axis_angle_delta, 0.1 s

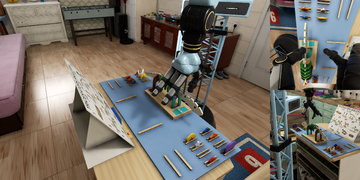R 675 50 967, -1 0 -100, 83 -56 -1, 56, tips 0 -41 176, 30 121 161, 0 38 178, -30 123 158. Base. Camera 1263 129 1348, -74 -38 -56, -46 89 -1

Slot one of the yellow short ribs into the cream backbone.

position: 3.9 3.3 -1.9; rotation: 0.16 -0.70 -0.70 0.3; gripper: 5.7; thumb: 0.0 0.0 0.0; index: 0.0 0.3 -0.3; middle: 0.0 0.0 0.0; ring: 0.0 0.2 -0.2
base: 0.0 0.0 0.0
